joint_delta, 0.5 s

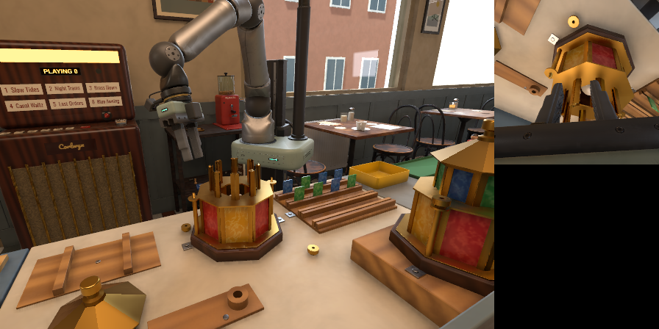R joints -23 32 -27 94 38 59 -117, 600 95 194, 8 30 -95, -99 -9 -12, 34. Torso joints 535. Base. Camera 1059 485 362, -84 -45 -32, -46 89 -2

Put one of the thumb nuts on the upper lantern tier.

R549607521369453619394500 T499 B500500500
